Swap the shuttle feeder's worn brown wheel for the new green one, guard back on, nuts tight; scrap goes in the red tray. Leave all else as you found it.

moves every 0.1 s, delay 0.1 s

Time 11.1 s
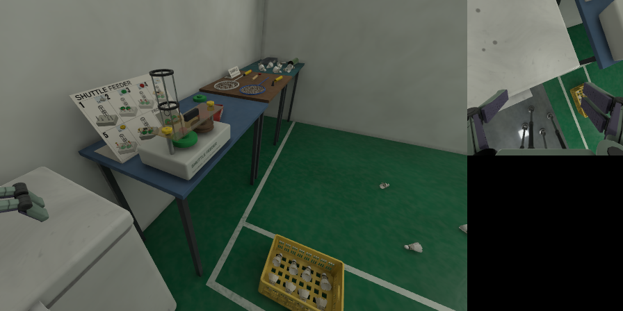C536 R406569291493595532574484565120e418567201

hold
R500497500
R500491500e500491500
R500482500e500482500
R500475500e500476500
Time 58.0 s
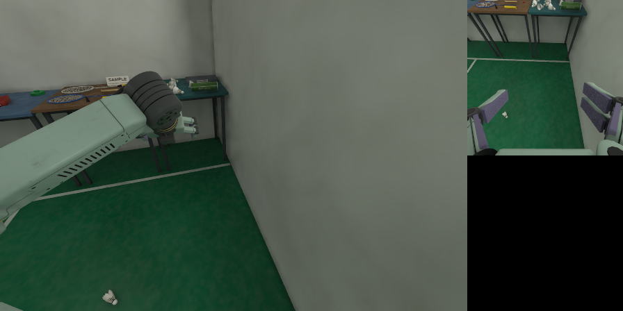C536 R454568370477567571595500531120e412553260

B528498501
B523498501
B519498501
B514499501
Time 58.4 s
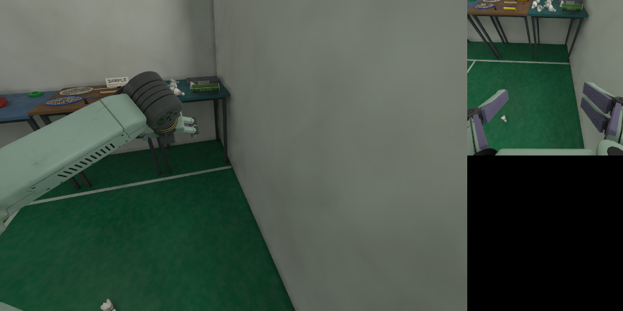C536 R454568370477567571595500531120e411553261

B509500500
hold
B503500501
B506499502
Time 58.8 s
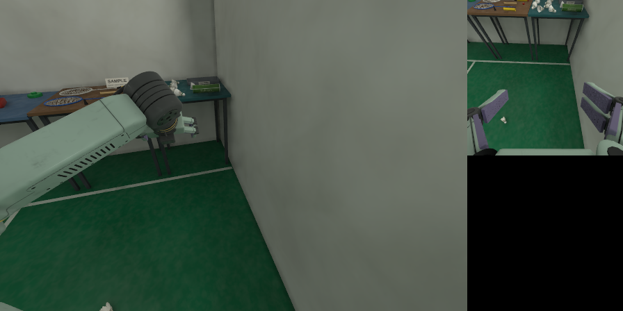C536 R454568370477567571595500531120e411553262

B512499503
B519499505
B524499507
B529498508
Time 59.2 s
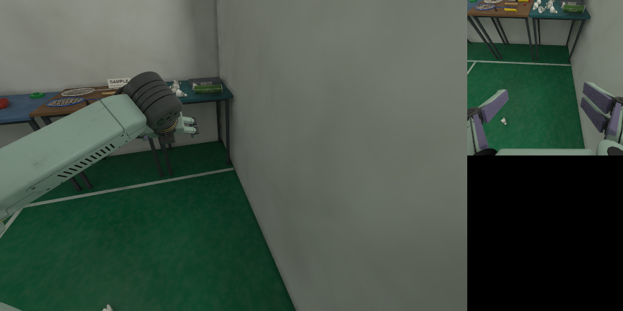C536 R454568371477567571595500531120e411553261

B534498509
B539497510
B544497512
B548497513
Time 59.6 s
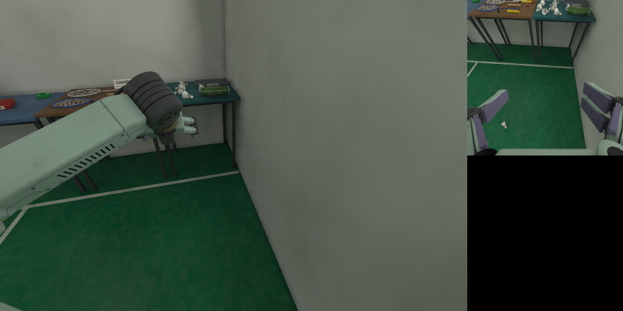C536 R454568370477567571595500531120e412553260

B552497514
B556497515
B560497516
B563497517
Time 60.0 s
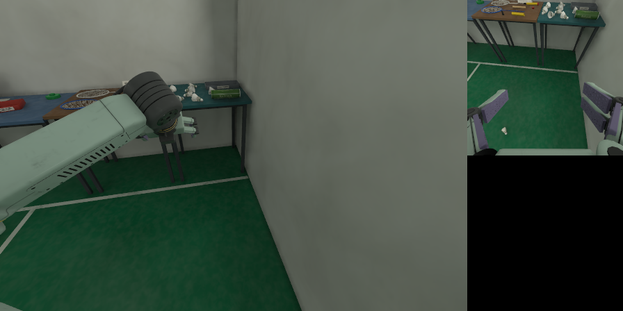C536 R454568370477567571595500531120e412553260

B567496518
B569496519
B573496520
B575497520
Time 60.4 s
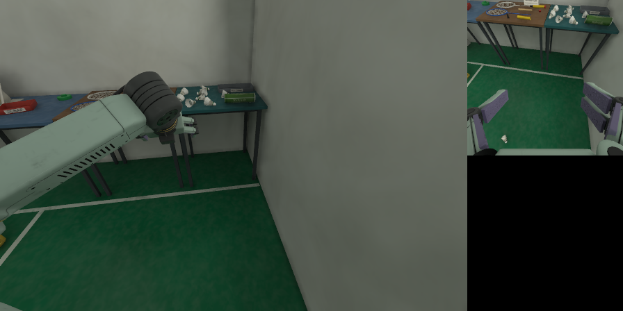C536 R454568371477567571595500531120e412553259

B575496520
B577496520
B577496521
B578496521
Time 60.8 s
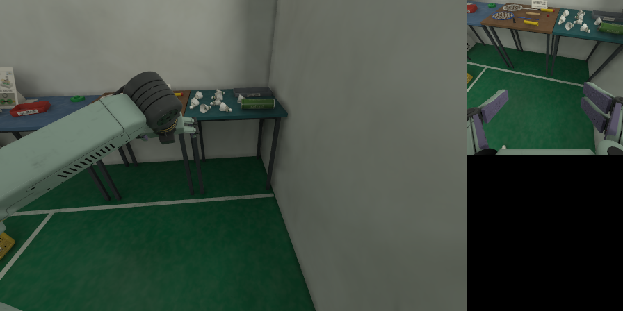C536 R454568370477567571595500531120e412553259

B578496521
B579496521
B579496521
B577496521
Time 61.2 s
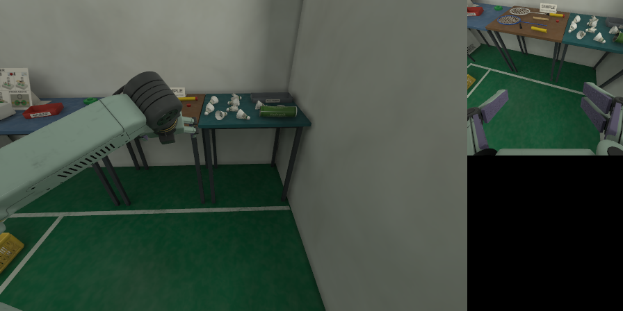C536 R454568370477567571595500531120e412553259

B576496521
B575496520
B573496519
B571497519
